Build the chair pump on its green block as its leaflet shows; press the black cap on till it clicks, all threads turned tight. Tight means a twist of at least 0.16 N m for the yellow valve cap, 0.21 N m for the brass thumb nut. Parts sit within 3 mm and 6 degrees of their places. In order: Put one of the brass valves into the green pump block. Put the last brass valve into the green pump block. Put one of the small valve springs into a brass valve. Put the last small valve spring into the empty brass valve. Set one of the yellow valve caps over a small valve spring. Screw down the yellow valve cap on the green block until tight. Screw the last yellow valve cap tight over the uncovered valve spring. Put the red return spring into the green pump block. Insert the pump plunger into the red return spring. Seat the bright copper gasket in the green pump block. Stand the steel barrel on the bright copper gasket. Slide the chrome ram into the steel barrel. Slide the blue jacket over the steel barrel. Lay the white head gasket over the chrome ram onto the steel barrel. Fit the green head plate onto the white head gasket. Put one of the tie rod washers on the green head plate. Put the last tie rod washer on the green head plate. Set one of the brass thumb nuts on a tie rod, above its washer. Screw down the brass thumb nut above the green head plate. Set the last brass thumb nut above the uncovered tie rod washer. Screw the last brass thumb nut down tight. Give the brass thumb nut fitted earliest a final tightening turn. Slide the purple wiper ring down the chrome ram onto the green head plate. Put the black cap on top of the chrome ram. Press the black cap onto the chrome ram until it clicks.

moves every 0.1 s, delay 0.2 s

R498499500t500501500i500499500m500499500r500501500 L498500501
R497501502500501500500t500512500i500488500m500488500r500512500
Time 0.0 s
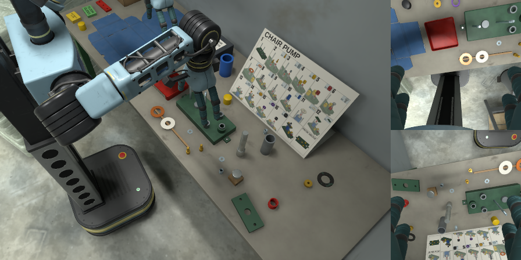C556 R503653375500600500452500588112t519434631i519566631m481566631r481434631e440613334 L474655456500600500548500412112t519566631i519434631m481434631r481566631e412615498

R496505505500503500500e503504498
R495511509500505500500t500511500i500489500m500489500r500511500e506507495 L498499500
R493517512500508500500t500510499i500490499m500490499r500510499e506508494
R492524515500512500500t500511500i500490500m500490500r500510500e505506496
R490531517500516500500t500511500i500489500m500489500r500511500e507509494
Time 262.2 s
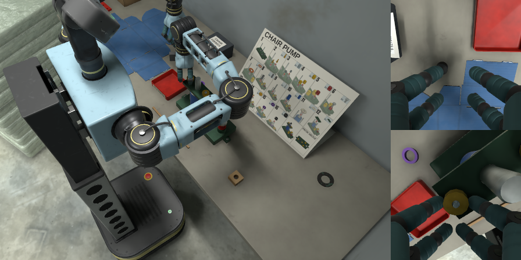C556 R492709449500600500504500400025t519480631i519521631m481507631r481488631e528660382 L481708503500600500424500435028t518522631i519478631m481477631r481522631e405657514

Rt500511496i500484494r500514494
R500499499501506500500t500511496i500484494m500488494
R500499501501516500500i500483494r500514494
R500499503501526500500t500512496m500487493r500514493
R501499504500532500500i500482493m500486492r500515493
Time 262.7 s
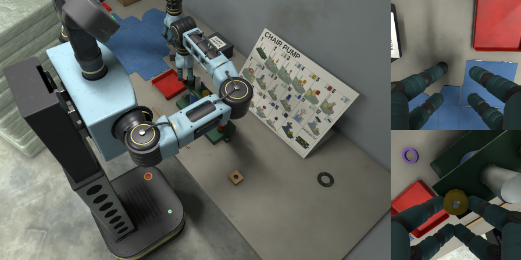C556 R492709449500600500503500400021t519482631i519519631m481504629r481492630e528660382 L481708503500600500424500435028t518522631i519478631m481477631r481522631e405657514

R501499504500535500500t500514495i500480492m500484491r500516491e497495504
R502499504500535500500t500515494i500477490m500481489r500519489e498497503
R501499503500530499500t500517493i500474488m500478486r500522487e498498503
Rt501519492i500471486m500476484r500525485
Rt501521490i500468483m500473481r500527482
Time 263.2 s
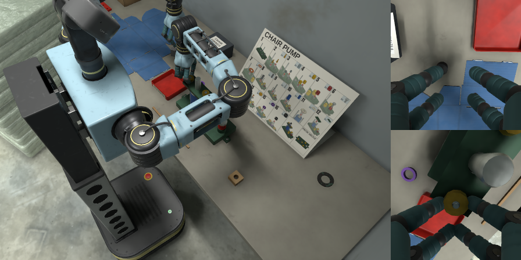C556 R492709451500600500462500408020t518482631i519518631m481504629r481493629e527660383 L481708503500600500424500435028t518522631i519478631m481477631r481522631e405657514

hold
hold
hold
R501499500501515500500
R502499502500528500500
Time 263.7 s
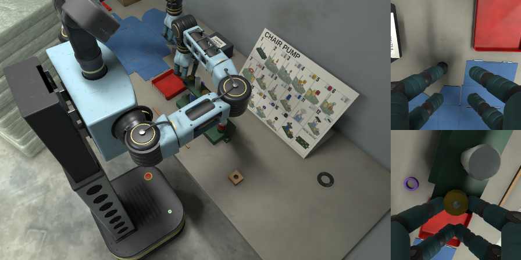C556 R492709452500600500448500415019t518483630i519518631m481503629r481493629e527660384 L481708503500600500424500435028t518522631i519478631m481477631r481522631e405657514

R502499502500527500500
R501499501500517500500
hold
hold
hold
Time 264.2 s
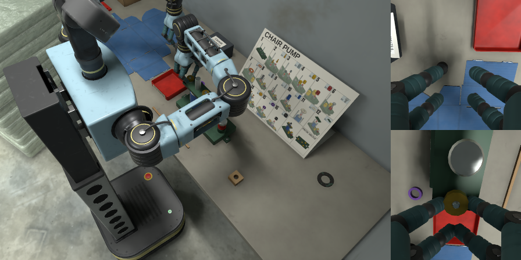C556 R493709453500600500428500431019t518483630i519518631m481503629r481493629e527660384 L481708503500600500424500435028t518522631i519478631m481477631r481522631e405656514

hold
R501499500500515500500e500495499
R503499501500527500500
R503499501500527500500i499468483
Ri499468483
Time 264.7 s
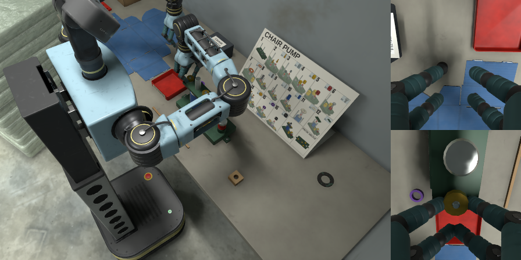C556 R494709453500600500419500441019t518483630i519518631m481503629r481493629e527659384 L481708503500600500424500435028t518522631i519478631m481477631r481522631e405657514

Ri498468483
Ri498468483
Ri498468483
Ri498468483
R500499499500509499500i498468483
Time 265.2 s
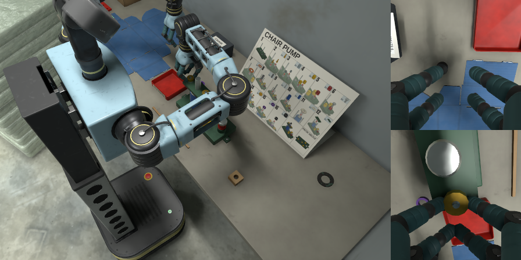C556 R494709453500600500412500453019t518483630i519518631m481503629r481493629e527659384 L481708503500600500424500435028t518522631i519478631m481477631r481522631e405657514

R503499500500523499500i498468483
R503499500500528500500i498468483
R503499500500521500500i498468483
R501499499i498468483
Ri498468483
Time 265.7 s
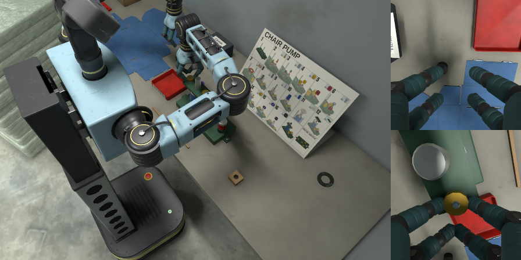C556 R495709454500600500404500472019t518483630i519518631m481503629r481493629e527659384 L481708503500600500424500435028t518522631i519478631m481477631r481522631e405657514

Rt501520491i498468483
Ri498468483
R500499499501504500500i497468483
R502499499501516500500i497468483
R504499499500527500500i497468483
R503499499500526500500i497468483
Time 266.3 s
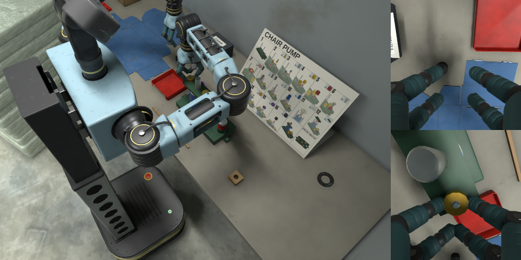C556 R495709454500600500402500478019t518483630i519518631m481503629r481493629e527659384 L481708503500600500424500435028t518522631i519478631m481477631r481522631e405657514

Ri497468483
Ri497468483
Ri497468483
Ri497468483
Ri497468482
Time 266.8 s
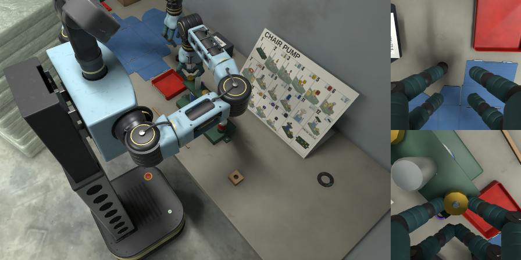C556 R496709454500600500400500503020t517482630i519518631m481503629r481493629e527659384 L481708503500600500424500435028t518522631i519478631m481477631r481522631e405657514

Rt501511496i498483493m500486492r500515492
Rt500501500i500501500m500499500r500499500
Rt500498500i500502500m500502500r500498500
R500499498t500496500i500504500m500504500r500496500
Rt501491500i500509500m500515500r500486500
Rt501490500i500509500m500518501r500486501
Rt501494500i500504500m500517501r500487501
Rt501501500i500499500
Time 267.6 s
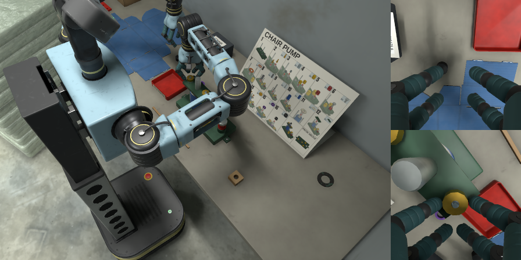C556 R496709454500600500400500503033t518475631i519524631m481511630r481485630e527659384 L481708503500600500424500435028t518522631i519478631m481477631r481522631e405657514

Ri500498500
Rr500498500
hold
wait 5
R499494499
R499485499
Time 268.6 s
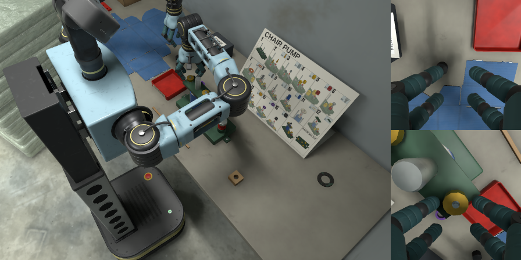C556 R496709454500600500400500504035t519474631i519526631m481525631r481475631e527659384 L481708503500600500424500435028t518522631i519478631m481477631r481522631e405657514

R500471498 L503502495500498500500
R501458497e497478500 L508506490500496500500
R508454491 L517514480500491500500
R519459480 L527523470500486500500
R533471467 L536531461500480500500
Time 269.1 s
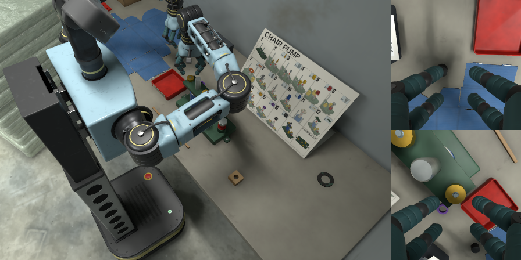C556 R497699454500600501400500504035t519474631i519526631m481525631r481475631e527656384 L482710501500600500426500433028t518522631i519478631m481477631r481522631e407657514

R545484456 L542537455500475500500e551508491
R553496450 L543540453500472499500e553510487
R555505446 L540541455500472499500
R555510446 L534541461500475499500
R555513446e511511441 L526538469500480499500
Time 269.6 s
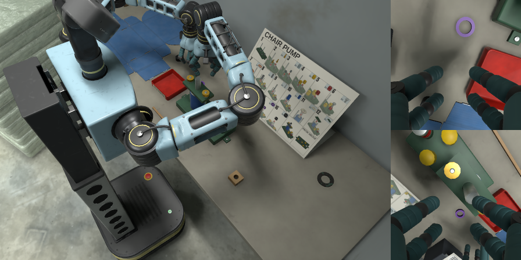C556 R512690439500600501400500504035t519474631i519526631m481525631r481475631e533651370 L498723485499600500450499413028t518522631i519478631m481477631r481522631e424660511

R553517447 L518533479501486498500
R551522450 L510527488500491498500
R543527457 L504519495500495499500
R533531467
R520531479
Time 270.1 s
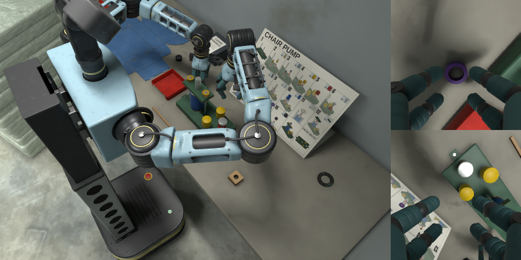C556 R534697418499600501400499504035t519474631i519526631m481525631r481475631e538657345 L507738475500600500472500404028t518522631i519478631m481477631r481522631e438666505

R510527489
R503519495
hold
hold
R499501500
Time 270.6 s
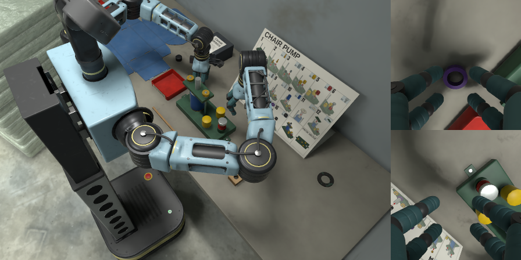C556 R542708411500600500400500504035t519474631i519526631m481525631r481475631e537662335 L507739475500600500473500404028t518522631i519478631m481477631r481522631e439667505

hold
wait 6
L499505499
L499511499
L498515499
L499515500t500495500i500505500m500505500r500494500
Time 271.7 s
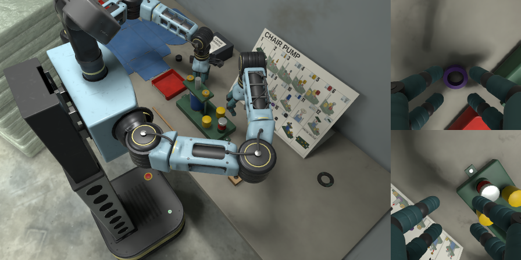C556 R542708411500600500400500504035t519474631i519526631m481525631r481475631e537663335 L507740475500600500473500404028t518522631i519478631m481477631r481522631e439667505

L499510500
R498499500 L499506500t500495500i500505500m500505500
Lt500495500i500505500m500505500r500494500
Lt500495500i500505500m500505500r500494500
Lt500495500i500505500m500505500
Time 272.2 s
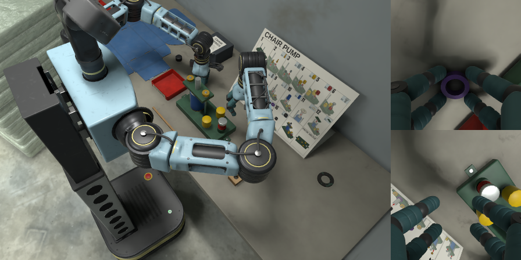C556 R542708411500600500400500504035t519474631i519526631m481525631r481475631e537663335 L507745475500600500473500404020t518518631i519482631m481481631r481517631e439670504

Lt500499500i500505500m500501500r500494500
Lt500498499i500504499m500504499r500496499
Lt500495498i500508497m500509497r500492497
Lt500491496i500512494m500514494r500488494
L498499500t500491496i500513494m500514494r500487494
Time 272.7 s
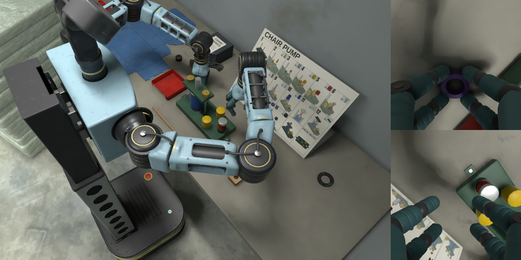C556 R542708411500600500400500504035t519474631i519526631m481525631r481475631e537663335 L507745475500600500473500404013t518515632i519485632m481484632r481513632e439670504

L498489500500501499500t500493497m500511495
L499475500500502499500
L499458499500505499500
Re499500501 L499444497500507500500e498474502
L498433494500509500500
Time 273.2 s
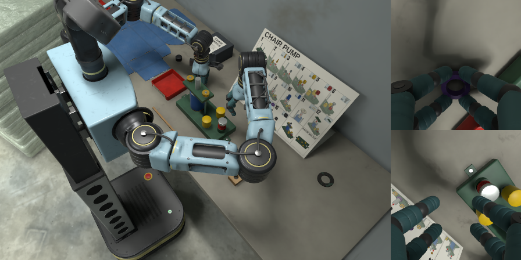C556 R542708411500600500400500504035t519474631i519526631m481525631r481475631e537663335 L507742475500600500473500404006t519511630i519488630m481488630r481511630e438669505

L498426490500511501500
L497425484500513501500
L497425477500514501500
L495431466500514500500
L494439454500513500500
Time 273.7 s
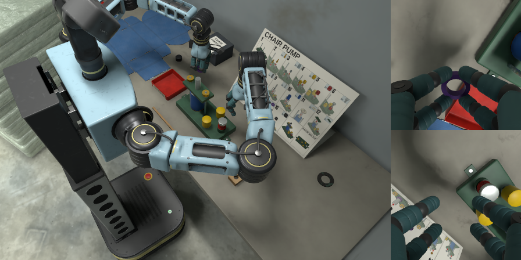C556 R542708411500600500400500504035t519474631i519526631m481525631r481475631e537663335 L507716472501600500460500408006t519510630i519488630m481488630r481511630e437657505

L493454442500513501500
L493469436500511501500e526480476
L493487440500510501500
L493500450500507500500
L495510467500505500500
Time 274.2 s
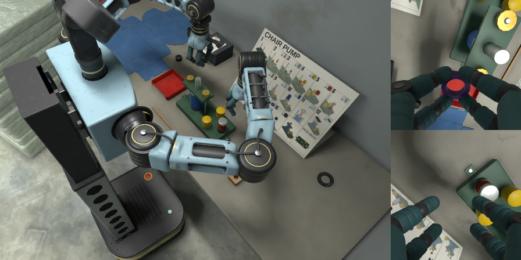C556 R542708411500600500400500504035t519474631i519526631m481525631r481475631e537663335 L505692451500600500443500418006t519510629i519488630m481489630r481511630e446645497

L496514482
L498511493
hold
L498502500
hold
